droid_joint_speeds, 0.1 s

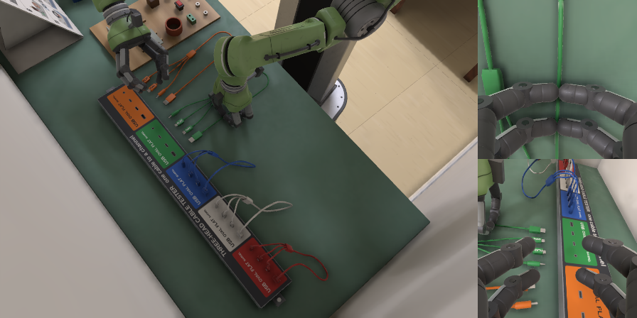R joints 21 -17 57 50 98 -109 19, 529 -130 105, 32 83 -45, 94 -22 26, 44, tips 18 -28 146, 18 32 146, -18 27 146, -18 -27 146. L joints -25 -12 42 70 136 125 58, 432 32 -2, 0 -1 -100, 23 97 -1, 0, tips 18 8 131, 18 -7 131, -18 -7 131, -18 7 131. Torso joints 735. Base. Camera 856 308 980, -32 -17 -93, -61 79 6

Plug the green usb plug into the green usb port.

[0.00, 0.00, 0.00, 0.00, 0.00, 0.00, 0.00, 0.67, 0.000, -0.079, 0.019, 0.000, 0.062, 0.019, 0.000, 0.106, 0.029, 0.000, -0.110, 0.029, 0.00, 0.00, 0.00, 0.00, 0.00, 0.00, 0.00, 1.00, 0.000, -0.016, 0.001, 0.000, 0.011, 0.002, 0.000, 0.000, 0.000, 0.000, 0.000, 0.000, 0.000, 0.000, 0.000, 0.00]
